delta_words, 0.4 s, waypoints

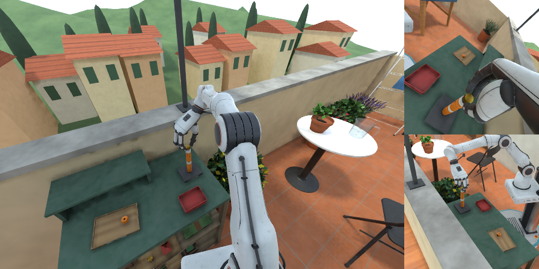R -78 565 611, 0 100 -1, -83 -1 -56, 24, tips 20 45 176, 34 90 178, 9 89 177, -15 61 79, -31 59 72. Base. Camera 1566, 0 62 78, 100 0 0

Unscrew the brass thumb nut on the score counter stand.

R right 1 near 1 cw 30 open 11t501493500i500504500m500505501r500497509l501499506 B500500500
